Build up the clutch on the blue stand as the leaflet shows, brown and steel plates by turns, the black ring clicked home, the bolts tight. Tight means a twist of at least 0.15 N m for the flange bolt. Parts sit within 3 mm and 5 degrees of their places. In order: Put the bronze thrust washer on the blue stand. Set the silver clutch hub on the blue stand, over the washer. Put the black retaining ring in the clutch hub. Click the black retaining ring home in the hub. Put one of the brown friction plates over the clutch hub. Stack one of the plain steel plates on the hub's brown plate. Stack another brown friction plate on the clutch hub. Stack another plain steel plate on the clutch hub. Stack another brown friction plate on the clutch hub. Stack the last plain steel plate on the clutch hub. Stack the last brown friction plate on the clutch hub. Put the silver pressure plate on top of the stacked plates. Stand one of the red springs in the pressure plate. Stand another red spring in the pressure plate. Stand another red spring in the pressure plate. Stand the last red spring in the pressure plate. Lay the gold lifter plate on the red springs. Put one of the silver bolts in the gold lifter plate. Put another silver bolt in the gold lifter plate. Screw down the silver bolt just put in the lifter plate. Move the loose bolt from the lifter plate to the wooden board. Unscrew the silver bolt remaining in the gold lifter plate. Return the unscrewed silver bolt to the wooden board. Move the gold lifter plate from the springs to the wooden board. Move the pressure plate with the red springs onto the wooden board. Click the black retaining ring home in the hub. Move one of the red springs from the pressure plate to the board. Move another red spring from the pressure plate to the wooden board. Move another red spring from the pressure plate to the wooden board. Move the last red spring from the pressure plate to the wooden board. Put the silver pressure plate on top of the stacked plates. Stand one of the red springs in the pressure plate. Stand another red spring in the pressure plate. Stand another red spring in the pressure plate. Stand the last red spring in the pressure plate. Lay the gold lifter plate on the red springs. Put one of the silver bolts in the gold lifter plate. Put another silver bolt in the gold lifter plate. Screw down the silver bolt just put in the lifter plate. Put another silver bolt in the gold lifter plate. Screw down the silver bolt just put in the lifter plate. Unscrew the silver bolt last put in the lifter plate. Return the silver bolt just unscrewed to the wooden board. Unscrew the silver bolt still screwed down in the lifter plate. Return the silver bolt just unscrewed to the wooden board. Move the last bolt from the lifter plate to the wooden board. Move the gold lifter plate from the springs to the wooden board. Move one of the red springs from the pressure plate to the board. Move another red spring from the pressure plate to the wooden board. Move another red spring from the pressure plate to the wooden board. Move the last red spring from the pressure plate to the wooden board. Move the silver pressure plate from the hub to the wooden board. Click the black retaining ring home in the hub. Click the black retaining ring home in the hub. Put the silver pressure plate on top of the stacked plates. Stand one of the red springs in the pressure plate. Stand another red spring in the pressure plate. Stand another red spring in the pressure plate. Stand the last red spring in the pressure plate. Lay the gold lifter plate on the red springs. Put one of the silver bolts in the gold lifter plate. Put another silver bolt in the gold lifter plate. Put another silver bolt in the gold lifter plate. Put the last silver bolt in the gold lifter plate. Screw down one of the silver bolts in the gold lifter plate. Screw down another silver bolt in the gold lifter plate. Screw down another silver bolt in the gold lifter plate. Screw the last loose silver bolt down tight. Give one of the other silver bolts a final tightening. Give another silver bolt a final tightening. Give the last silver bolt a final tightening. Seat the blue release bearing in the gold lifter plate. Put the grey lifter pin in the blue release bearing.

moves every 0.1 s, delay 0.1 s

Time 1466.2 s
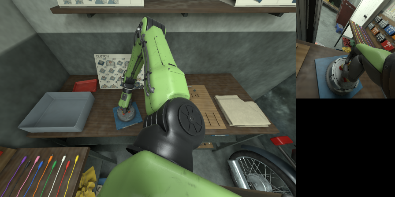C552 R469649339500600499460499408000t518535606i519556608m506544569r490540560e506537354 E434552

hold
Rm500500497r500501498
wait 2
Rm500501498r499501499
hold
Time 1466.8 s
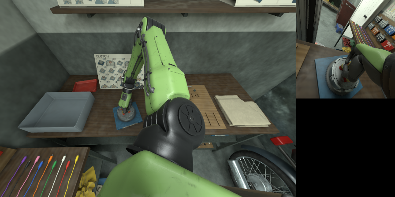C552 R469649339500600499460499408000t518535606i519556608m506545564r490541557e506537354 E434552

hold
Rr500502499
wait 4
Ri501497498m500500501r500500501
Rt500499500i500503500m500500502r500499502
Rt500498500i500505500m500500503
Rr500499502
Rt501498500m500500502r500500502
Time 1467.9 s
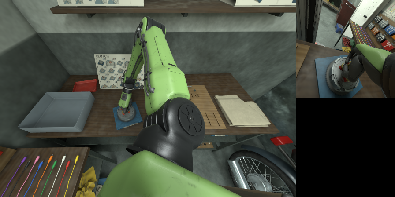C552 R469649339500600499460499408002t518534606i519558608m506545565r490543557e506537354 E434552

Ri499501500m500500502r500500502
hold
Rt501501500i500497500m500500502r500500501
Rt500504499i501493499r500500501
Rt500507498i501490498
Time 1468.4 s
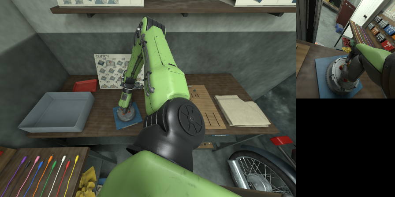C552 R469649339500600499460499408005t519533606i518561608m506545568r490543560e506537354 E434552

Rt498507498i501492497
Rm500500501r500500501
hold
Rt499501500i502495498
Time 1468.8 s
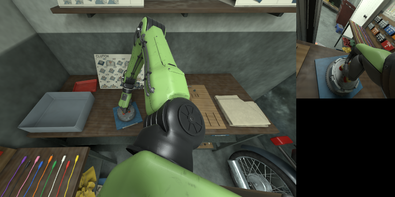C552 R469649339500600499460499408000t517540604i519555608m506545569r490543560e506537354 E434552

Rt498501500
Rt498502500i503495498
R501500501t498502500i502494497
Rt498502500
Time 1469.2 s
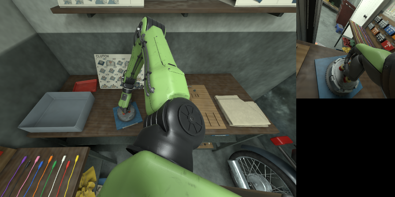C552 R469649339500600499460499408000t516541604i521554608m506545569r490543561e506537354 E434552

Rt498502500
Rt496495502i502500500
Rt495493502i504503500
Rt494493502i504505501
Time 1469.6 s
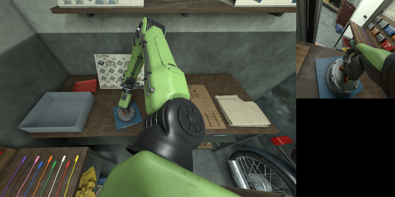C552 R469649339500600498460499408000t513543604i524552608m506545569r490543561e506537354 E434552

Rt498495501i502505500
Rt502495501i497505500
Rt508496500i493504500
Rt509497500i491503500
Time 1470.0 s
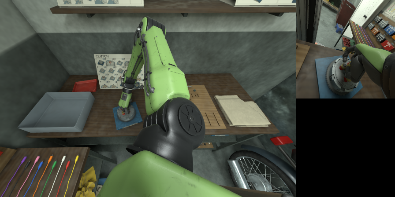C552 R469649339500600499460499408001t509535606i527558608m506545569r490543561e506537354 E434552

Rt507499500i494500500
Rt504503499i498496499
Rt501506498i500492498
Rt500508498i501491498
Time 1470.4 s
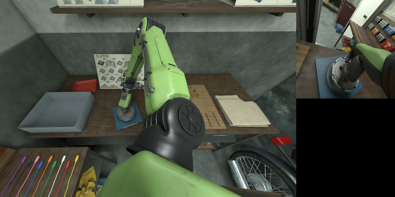C552 R469649339500600498460499408004t519533605i518559608m506545569r490543561e506537354 E434552

Rt499505499i501493498
Rt498503500m500500501
Rt498501500i502495498
Rt498501500
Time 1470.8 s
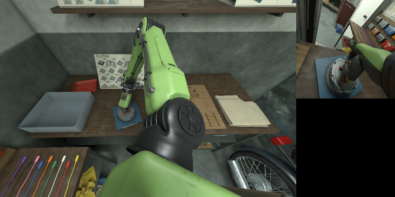C552 R469649339500600498460499408000t518540604i519554608m506545569r490543561e506537354 E434552

Rt497501499
Rt498502499i502495497
Rt498502500
Rt498502500i501494497
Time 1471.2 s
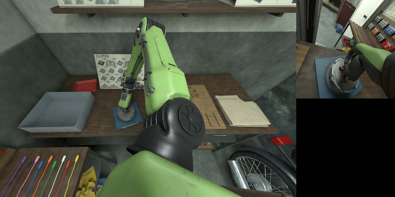C552 R469649339500600498460499408000t515542603i521554608m506545570r490543561e506537354 E434552

hold
Rt496494502i503502500
Rt494492502i504505500
Rt496493502
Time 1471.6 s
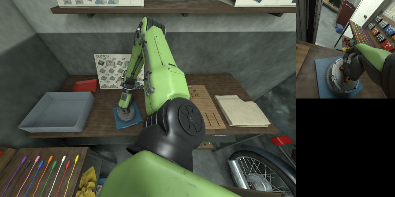C552 R469649339500600498460499408000t512542604i524552607m506545570r490543561e506537354 E434552

Rt500495501i499505501
Rt506496500i494504500
Rt509497500i491504500
Rt508498500i493501500
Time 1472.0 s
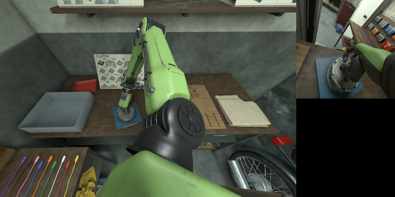C552 R469649339500600499460499408002t511534605i525559608m506545570r490543561e506537354 E434552

Rt505501500i497498500
Rt502505499i500493499
Rt500507498i501491498
Rt499506498i501492498
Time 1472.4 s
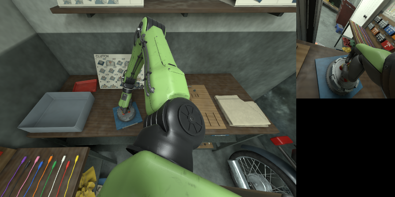C552 R469649339500600498460499408002t519534605i519558608m506545570r490543561e506537354 E434552

hold
Rt498502499
Ri502496497
Rt497501500i502495497
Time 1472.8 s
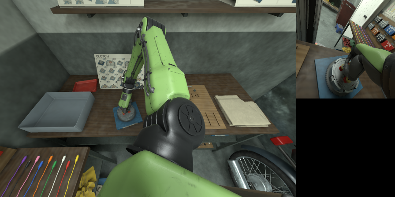C552 R469649339500600498460499408000t518540603i519554608m506545570r490543561e506537354 E434552

Rt497502500i502495497
Ri502495497
Rt498502500i501495497
Ri500495498
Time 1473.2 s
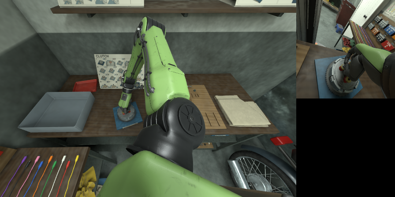C552 R469649339500600498460499408000t514542603i522553608m506545570r490543561e506537354 E434552

Rt496495503i502501501
Rt495493503i504503501
Rt495493502i505505500
Rt499495501i502504500
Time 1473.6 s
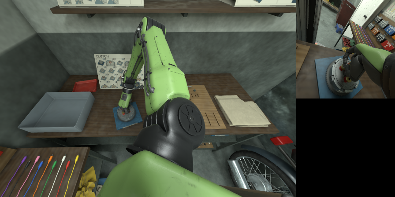C552 R469649339500600499460499408000t511540605i525554608m506545570r490543561e506537354 E434552

Rt504495501i497505500
Rt508496500i492504500
Rt509497500i491503500
Rt506500500i494499500
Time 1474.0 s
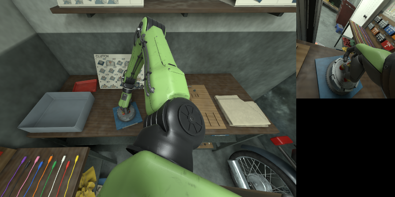C552 R469649339500600499460499408003t513534606i524560608m506545570r490543561e506537354 E434552

Rt503504499i498495499
Rt501507498i501491498
Rt499507498i502491497
hold
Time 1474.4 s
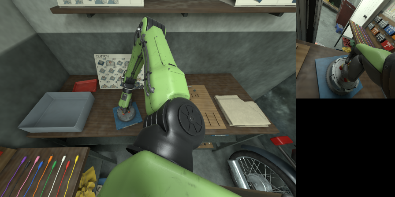C552 R469649339500600498460499408000t519536605i519557608m506545570r490543561e506537354 E434552

Rt498502499
Rt498501500
Rt498501500i502495498
Rt498502500
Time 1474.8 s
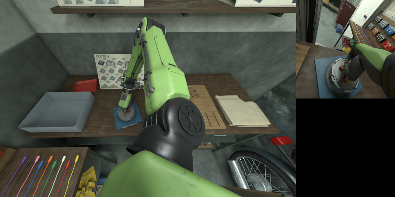C552 R469649339500600498460499408000t517541604i520554608m506545570r490543561e506537354 E434552

Rt498502500
Rt498502500i501495497
Rt498502500i500495497
Rt496496502i502500500
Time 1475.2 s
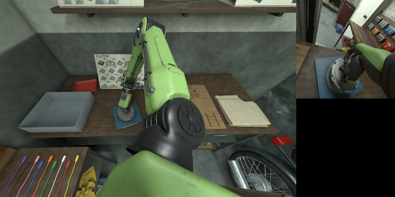C552 R469649339500600498460499408000t514543604i523553608m506545570r490543561e506537354 E434552

Rt495493502i503502500
Rt494493502i504504501
Rt497495501i503504500
Rt502495501i499505500
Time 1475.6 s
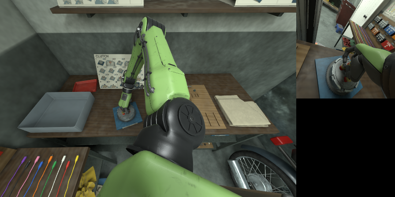C552 R469649339500600499460499408000t509537605i527555608m506545570r490543561e506537354 E434552

Rt507496500i494505500
Rt509497500i491504500
Rt507499500i493501500
Rt504502499i497496499
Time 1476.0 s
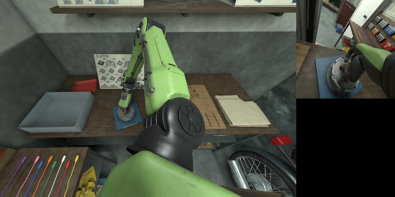C552 R469649339500600499460499408005t516533606i520561608m506545570r490543561e506537354 E434552

Rt502505498i500492498
Rt501507498i501491498
Rt499506499i501493498
hold
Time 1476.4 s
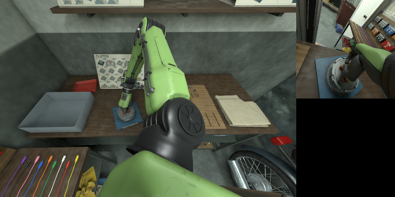C552 R469649339500600498460499408000t519538604i519555607m506545570r490543561e506537354 E434552

hold
Rt499501500
Ri501496498
Rt498501500
Ri502495498
hold
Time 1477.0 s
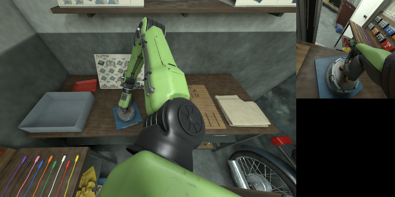C552 R469649339500600498460499408000t516541604i520554608m506545570r490543561e506537354 E434552

hold
Rt498494502i501502500
Rt498493502i502506500
Rt498493501
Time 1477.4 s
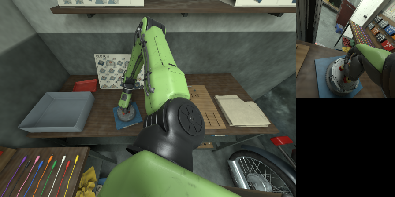C552 R469649339500600499460499408000t515539605i522554608m506545570r490543561e506537354 E434552

Rt500495500i500504500
Rt502497500i497502500
Rt504498500i495502500
Rt505499500i496501500
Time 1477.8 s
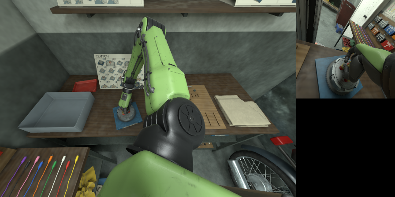C552 R469649339500600499460499408004t515533605i521560608m506545570r490543561e506537354 E434552

Rt503501500i498498499
Rt501504499i500494498
Rt500507499i501491498
Rt499507498i502491498
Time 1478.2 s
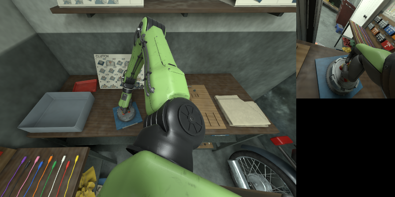C552 R469649339500600498460499408001t519535605i519557607m506545570r490543561e506537354 E434552

Rt499505499
Ri501495498
hold
hold
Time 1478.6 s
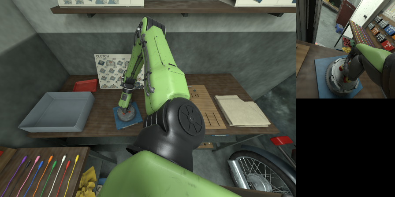C552 R469649339500600498460499408000t518541604i520554608m506545570r490543561e506537354 E434552

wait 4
Ri500497498
Rt501497501i500500499
Rt501493501i500505500
Rt501492502i500507501
Rt500494501
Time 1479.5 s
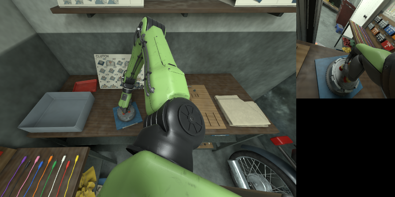C552 R469649339500600499460499408000t518538604i519555607m506545570r490543561e506537354 E434552

hold
Rt499499500
hold
Rt500500501
Rt500499501i499501500m500499503r500498503
Rm500499504r500498504
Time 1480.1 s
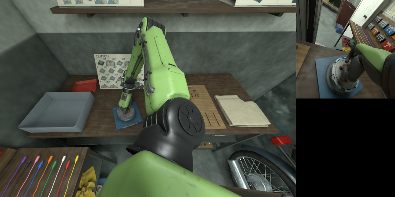C552 R469649339500600498460499408005t518532605i519561608m506545570r490543561e506537354 E434552

Rt499502500i499497499r500498504
Rt499505500i500494499
hold
Ri500495500
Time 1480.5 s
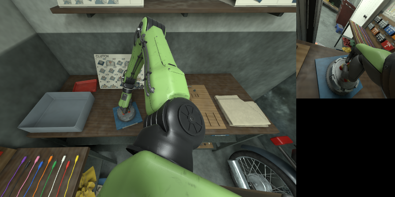C552 R469649339500600498460499408003t517534606i518559608m506544574r490540565e506537354 E434552

Rt500497500i500498500
Rt501499499i501498499
Rt501502498i501496497m500500497r500500497
hold
Rt500504499i500495498m500500497
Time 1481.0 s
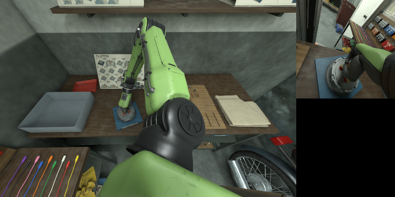C552 R469649339500600499460499408000t518535606i519556608m506544572r490540564e506537354 E434552

Ri501495498m500500497r500500497
Rm500500497
Rt501504498m500500497r500500497
Rm500500497r500501497
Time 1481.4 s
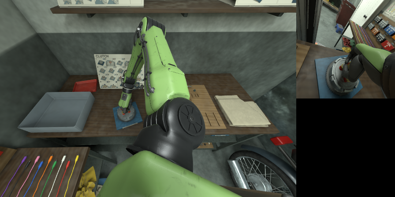C552 R469649339500600499460499408000t518535606i519556608m507544569r490540561e506537354 E434552

hold
Rm500500497r500501497
hold
hold
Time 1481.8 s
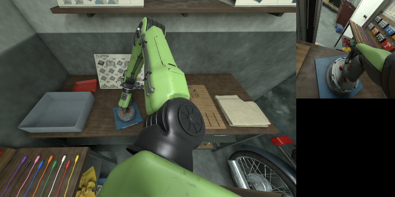C552 R469649339500600499460499408000t518535606i519556608m507544565r490541557e506537354 E434552

Rm500501498r500502499
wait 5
Ri500497498m500500501r500500501
Rt500499500i500504500m500500502r500499502
Rt500498500i500505500m500500503
Rt501497500r500499502
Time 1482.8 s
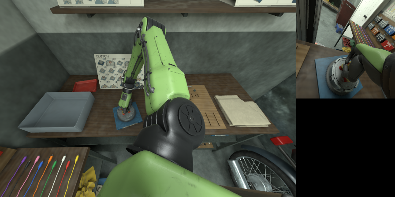C552 R469649339500600499460499408001t518535606i519557608m507545564r490543557e506537354 E434552

Rt502498500i499502500m500500502r500500502
Rm500500502r500500502
Rt502500500i499499500r500500502
Rt501502500i500497500m500500502
Rt500505499i501493499
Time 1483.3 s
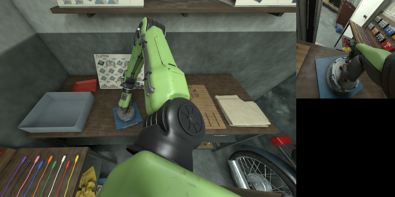C552 R469649339500600498460499408005t520532606i518560608m507545567r490542560e506537354 E434552

Rt499507498i501491498r500500501
Rt498506498m500500501
Rt498506498i501493497
hold
Rt498506497i502493497
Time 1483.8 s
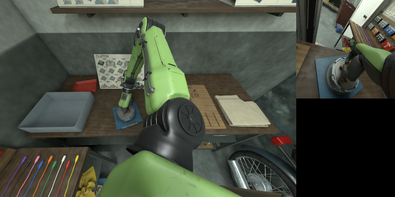C552 R469649339500600498460499408000t519535607i518556609m507545569r490542561e506537354 E434552

Rt497507497i503493497
hold
Rt497508497i502493497m500500501
Rt499508497i501493497r500500501
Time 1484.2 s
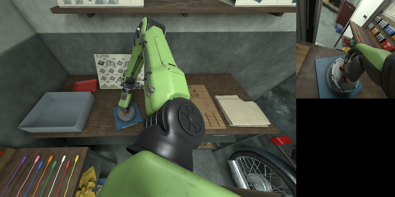C552 R469649339500600498460499408000t515536607i522555609m507545569r490542561e506537354 E434552

Rt499508497
Rt497501499i502499499
Rt495499499i502502499
Ri503503500
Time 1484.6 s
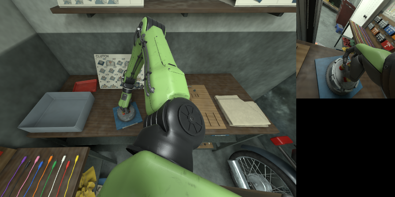C552 R469649339500600499460499408000t512537606i526553608m507545570r490542562e506537354 E434552

Rt499497500i502504500
Rt504497500i497505500
Rt508496500i492504500
Rt510497500i491503500
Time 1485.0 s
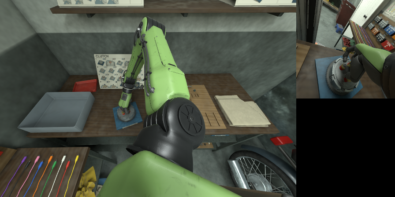C552 R469649339500600499460499408002t512534606i526559608m507545570r490542562e506537354 E434552

Rt507500500i494499500
Rt503503499i498495499
Rt500507498i500492498
Rt499507498i501491498
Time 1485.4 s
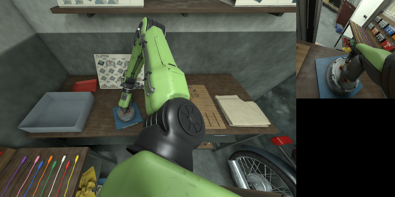C552 R469649339500600498460499408002t520534605i518557608m507545570r490542562e506537354 E434552

Rt498506499i501493498
Rt498506498
Rt498506497i502494497
Rt498507497
Rt497507497i503493497
